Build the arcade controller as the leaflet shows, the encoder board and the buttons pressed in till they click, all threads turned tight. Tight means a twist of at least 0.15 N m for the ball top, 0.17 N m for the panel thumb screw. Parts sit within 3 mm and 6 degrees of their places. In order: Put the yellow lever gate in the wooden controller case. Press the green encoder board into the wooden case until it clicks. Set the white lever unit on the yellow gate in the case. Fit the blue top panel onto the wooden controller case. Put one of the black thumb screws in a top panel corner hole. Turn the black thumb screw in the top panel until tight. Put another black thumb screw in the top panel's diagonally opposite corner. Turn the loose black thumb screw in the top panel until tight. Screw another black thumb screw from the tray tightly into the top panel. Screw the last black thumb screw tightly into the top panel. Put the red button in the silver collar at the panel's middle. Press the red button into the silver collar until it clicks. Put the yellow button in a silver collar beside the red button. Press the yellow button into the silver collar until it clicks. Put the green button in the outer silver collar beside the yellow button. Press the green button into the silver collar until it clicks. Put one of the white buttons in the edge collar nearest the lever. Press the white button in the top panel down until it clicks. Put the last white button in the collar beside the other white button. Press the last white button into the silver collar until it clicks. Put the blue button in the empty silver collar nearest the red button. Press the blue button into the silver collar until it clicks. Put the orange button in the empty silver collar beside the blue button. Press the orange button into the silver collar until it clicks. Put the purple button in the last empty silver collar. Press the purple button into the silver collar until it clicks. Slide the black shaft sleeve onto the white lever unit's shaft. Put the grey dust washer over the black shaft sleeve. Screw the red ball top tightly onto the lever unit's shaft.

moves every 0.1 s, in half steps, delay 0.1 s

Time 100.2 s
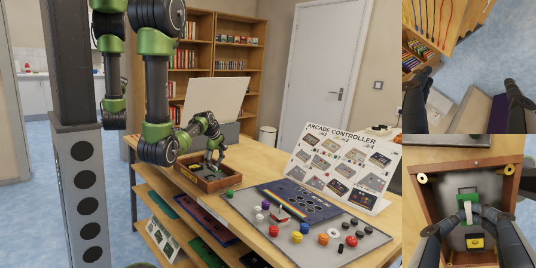C517 R525623521499600500418499442006t500488645i512511646m488511646e476570431 L377593612483583552451539422126t500575645i512426647m488426647e415570518

R504536498498502525500
R505542496499502523500
R504542498500502519500
R502534497
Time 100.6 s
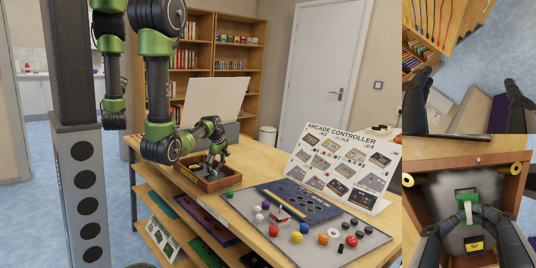C517 R526629521486599499419488443006t500488645i512511646m488511646e478570435 L377593612483583552451539422126t500575645i512426647m488426647e415570518

R499526497
R499516497
R501508498
R504502498
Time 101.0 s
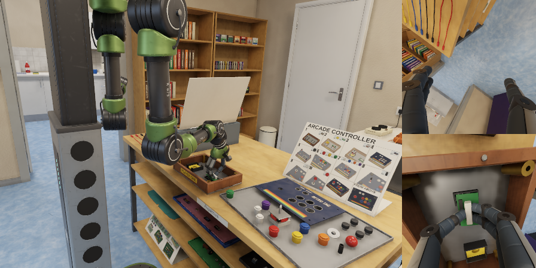C517 R526633520483598499419485443006t500488645i512511646m488511646e479570436 L377593612483583552451539422126t500575645i512426647m488426647e415570518

R506500499501500498500
R502500497502498489500
R498504496501498479500
R493508496503498473500
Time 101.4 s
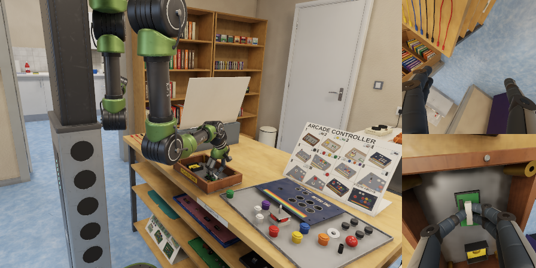C517 R526633521485599500419487443006t500488645i512512646m488511646e479570436 L377593612483583552451539422126t500575645i512426647m488426647e415570518

R493510496502500475500
R495510497502500482500
R495508497
hold
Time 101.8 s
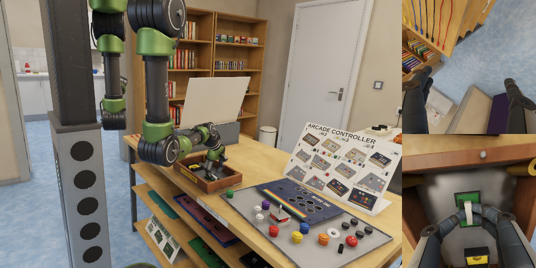C517 R525635521497600501418498443006t500488645i512511646m488511646e477570432 L377593612483583552451539422126t500575645i512426647m488426647e415570518

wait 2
R499506497
R499508497
R499514497
R498518496
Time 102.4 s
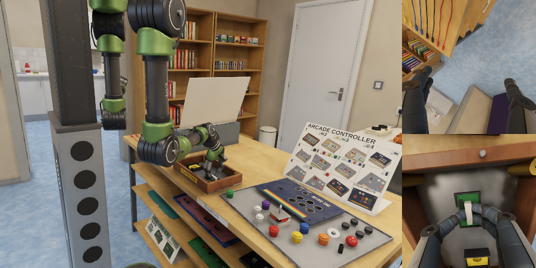C517 R525635521499600501418499442006t500488645i512511646m488512646e477570432 L377593612483583552451539422126t500575645i512426647m488426647e415570518

R498520496
R498522496
R500522496t500514493i500488495m500488495
hold
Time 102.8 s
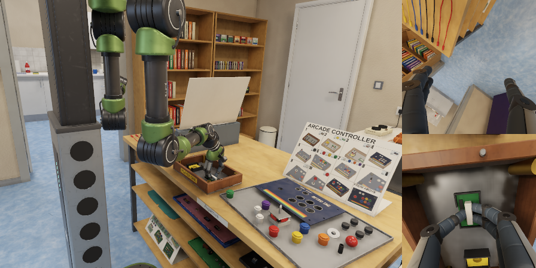C517 R525635521499600501418500443006t500488644i512512646m488512646e477570432 L377593611483583553451539422126t500575645i512426647m488426647e415570518

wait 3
R499514494
R499510494
R499504494
R499500494
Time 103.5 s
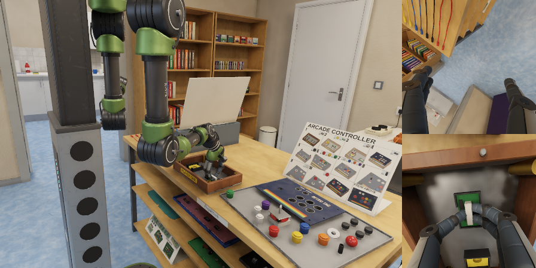C517 R525636521499600501418499442006t500488644i512512645m488512646e477570432 L377593611483583553451539422126t500575645i512426647m488426647e415570518

R499494494
R499492494
R499490497
R499492497
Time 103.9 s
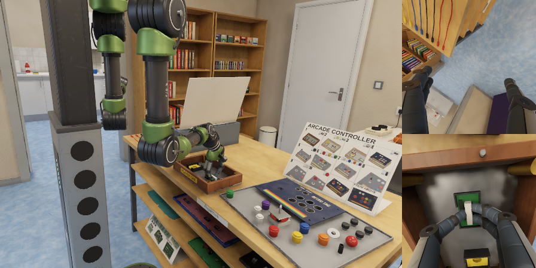C517 R525635521498600501418499442007t500488644i512512646m488512646e476571432 L377593612483583552451539422126t500575645i512426647m488426647e415570518

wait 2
Rt500508497i500494498m500494498
Rt500501500i500500501m500500501
Rt500499500i500501500m500501500
Rt500498499i500502499m500502499
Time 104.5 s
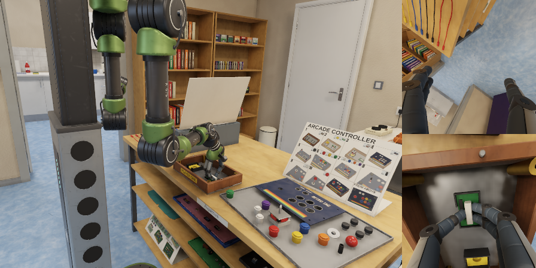C517 R525635521498600501418499442009t500486645i512513647m488513647e476570432 L377593612483583552451539422126t500575645i512426647m488426647e415570518

Rt500497499i500503499m500503499
hold
hold
Rt500499500i500502500m500502500
Rt500498501m500502500
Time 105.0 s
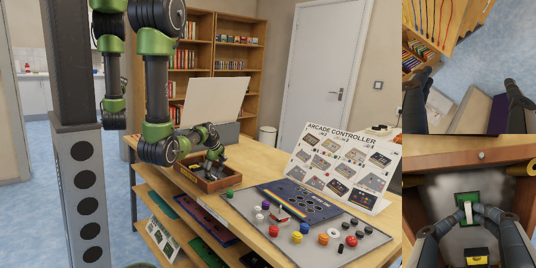C517 R525634520498600501418499443016t500483644i512516646m488516646e476570432 L377593612483583552451539422126t500575645i512426647m488426647e415570518

hold
Ri500501500
Ri500501501
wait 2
R499472497
R500444496t500495501i500505500m500505501
R505414489500506500500t500486501i500513500m500513501
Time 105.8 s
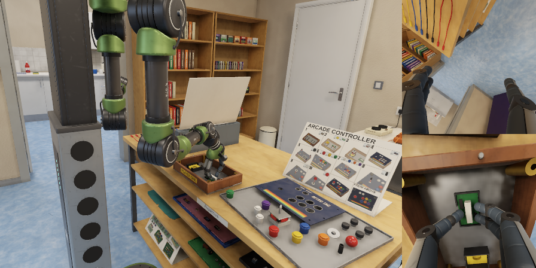C517 R525634520498600501418499443019t500482645i512518647m488517646e476570432 L377593612483583552451539422126t500575645i512426647m488426647e415570518

R513406480500512500500t500479500i500521499m500521500
R526424462500526500500t500482500i500518500m500519500
R540452445500536500500i500512500
R550474432497544501500
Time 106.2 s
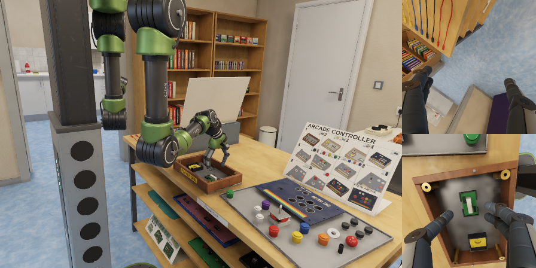C517 R528619517498600501414499449059t500461646i512538647m488538647e476570430 L377593612483583552451539422126t500575645i512426647m488426647e415570518

R553484427497548501500
R554488425498548499500
R554490425498550499500
R553492427498548499500
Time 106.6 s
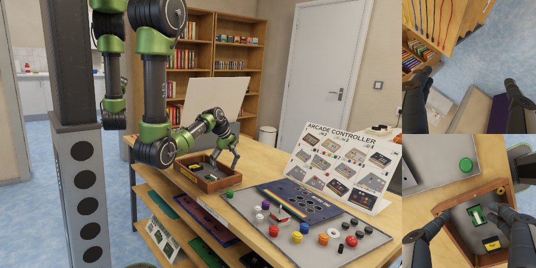C517 R537617506498600501404499474065t500459646i512541647m488541647e475570429 L377593612483583552451539422126t500575645i512426647m488426647e415570518

R553494427498550499500
R553496427498548499500
R554498425498550499500
R554498425498548499500
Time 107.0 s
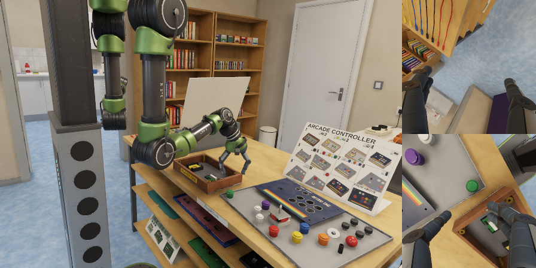C517 R545616494498600501400498501065t500459646i512541647m488541647e474570428 L377593612483583552451539422126t500575645i512426647m488426647e415570518

R554498425498548499500
R554498425498548499500
R554498425498550499500
R553498427498550499500
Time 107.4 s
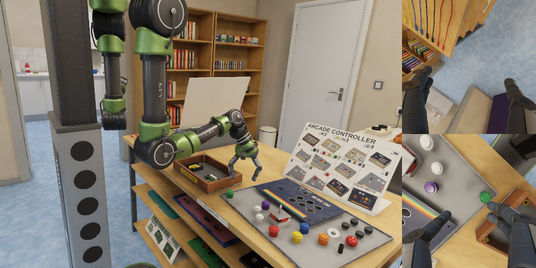C517 R554616482499600501404498528065t500459646i512541647m488541647e474570430 L377593611483583552451539422126t500575645i512426647m488426647e415570518

R553500427498550499500
R553502427498548499500
R553504427498548499500
R553510427498548499500
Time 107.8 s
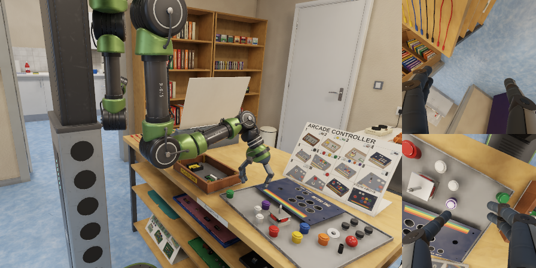C517 R562616472499600501414499550065t500459646i512541647m488541647e477570432 L377593611483583552451539422126t500575645i512426647m488426647e415570518

R552514429498548499500
R552518429498548499500
R552520429498550499500
R551522431498548499500
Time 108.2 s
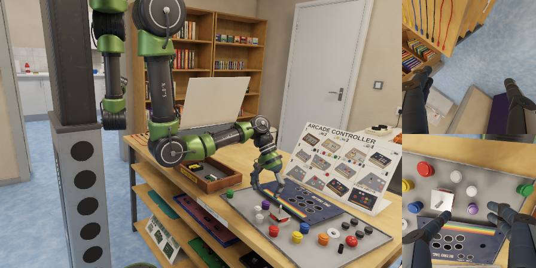C517 R571618461499600501430499572065t500459646i512541647m488541647e482570435 L377593611483583552451539422126t500575645i512426647m488426647e415570518

R549524434498546499500
R540522445498538499500
R530516457498530499500
R517508473498518499500
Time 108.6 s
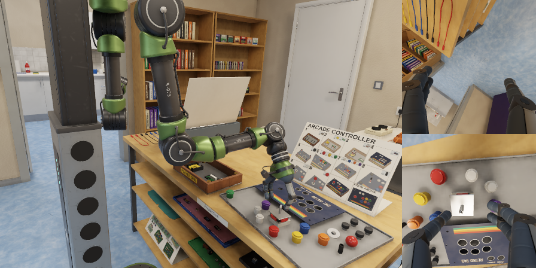C517 R580622450500600501453499588065t500459646i512541647m488541647e489569436 L378593611483583552451539422126t500575645i512426647m488426647e415570518

hold
hold
hold
hold
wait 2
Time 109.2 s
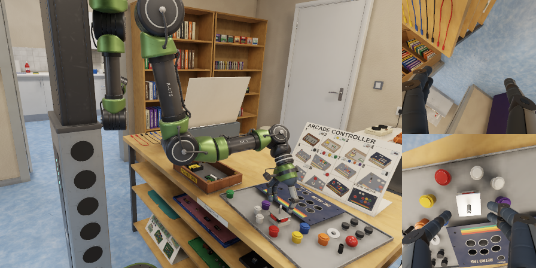C517 R581623447500600500458500591065t500459646i512541647m488541647e492569437 L378593611483583552451539422126t500575645i512426647m488426647e415570518

R498500499
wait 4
R498520499
R498540499
R498554499
R498552499
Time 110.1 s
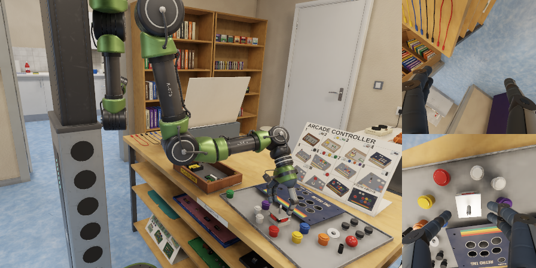C517 R581626447500600500458500591065t500459646i512541647m488541647e492569437 L377593611483583552451539422126t500575645i512426647m488426647e415570518

R498536499
R498520499
hold
Rt500504500i500496500m500496500
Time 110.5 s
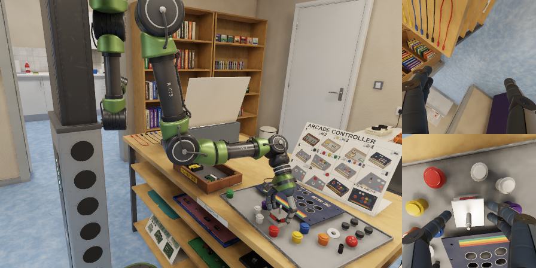C517 R581633447500600500458500591065t500459646i512541647m488541647e492569437 L378593611483583552451539422126t500575645i512426647m488426647e415570518

Rt500512500i500488500m500488500
Ri500488500m500488500
Rt500502499i500498499m500498499
Rt500506498i500497499m500497499
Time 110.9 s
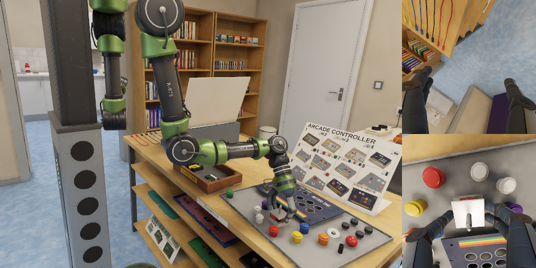C517 R581633447500600500458500591052t500465646i512534647m488534647e492569437 L377593611483583553451539422126t500575645i512426647m488426647e415570518

Rt500513497i500492498m500492498
Rt500516496i500489498m500489498
Ri500488498m500488498
Rt500516496i500485497m500485497
hold
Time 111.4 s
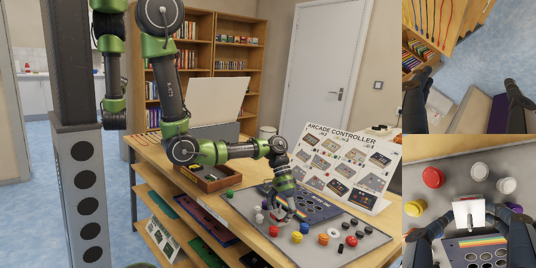C517 R581633447500600500458500591050t500467645i512534647m488534646e492569437 L378593611483583553451539422126t500575645i512426647m488426647e415570518

hold
hold
hold
R498496499
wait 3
R498482499
R498462499
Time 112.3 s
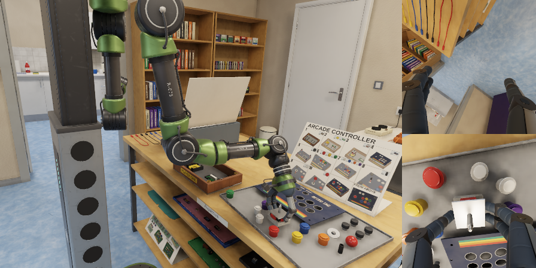C517 R581633447500600500458500591050t500467645i512534646m488534646e492569437 L378593611483583553451539422126t500575645i512426647m488426647e415570518

R498434499
R498414499
R498400499
R498398499
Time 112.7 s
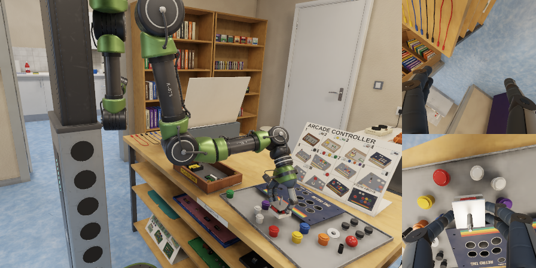C517 R581623447501600500458500591050t500467645i512534646m488534646e491569437 L378593611483583553451539422126t500575645i512426647m488426647e415570518

R498412499
R498432499
R498458499
hold
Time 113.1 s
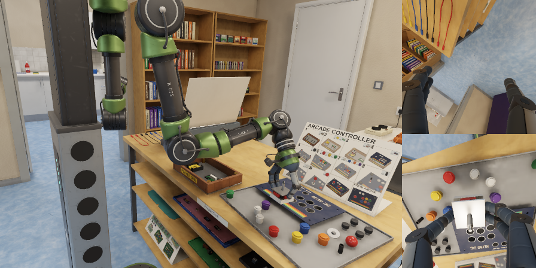C517 R581609447501600500458500591050t500467645i512534646m488534646e493569437 L378593611483583553451539422126t500575645i512426647m488426647e415570518

hold
hold
hold
B500496500
B500485500
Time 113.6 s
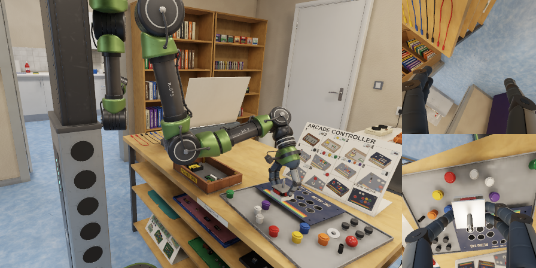C517 R581608447500600500458500591050t500467645i512534646m488534646e493569437 L378593611483583552451539422126t500575645i512426647m488426647e415570518

B500470501
B500456501
B500446501
B500442501
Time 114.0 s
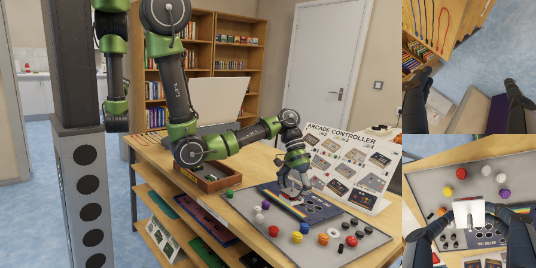C517 R588607437501600499458501591050t500467645i512534646m488534646e499569429 L384593601483584552451539422126t500575645i512426647m488426647e421570509

B500444502
B500451501
B500464501
B500480500
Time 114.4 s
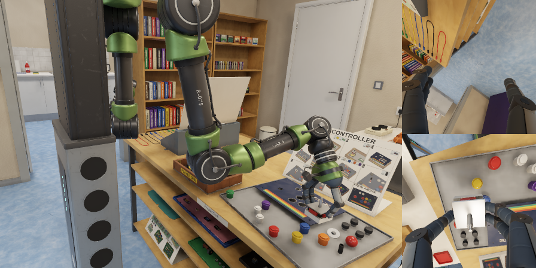C517 R602608418500600500458500591050t500467645i512534646m488534646e512569410 L398592581482583553451539422126t500575645i512426647m488426647e433570490

hold
hold
hold
hold
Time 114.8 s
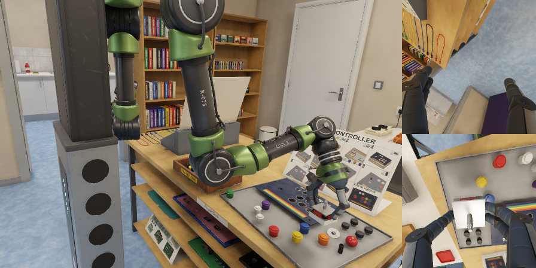C517 R603607417500600500458500591050t500467645i512534646m488534646e515569406 L398593580483583552451539422126t500575645i512426647m488426647e436570487

hold
hold
hold
hold
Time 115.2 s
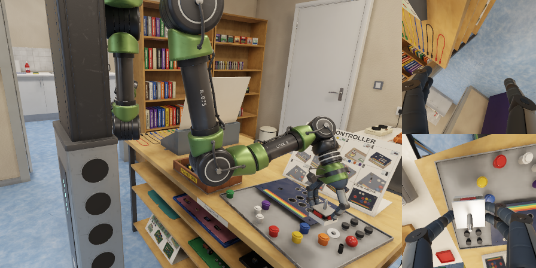C517 R603608416500600500458500591050t500467645i512534646m488534646e515569406 L399593579483583552451539422126t500575645i512426647m488426647e436570486

hold
R485494516500494500500
R470494536500486500500
R450492563500476500500
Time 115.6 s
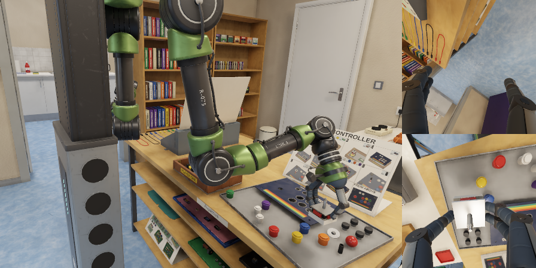C517 R602607418500600500456500590050t500467645i512534646m488534646e515569406 L399593580483583552451539422126t500575645i512426647m488426647e436570486

R434490584500468500500
R422488600500462500500
R415486607500460500500
R413488610502458501500
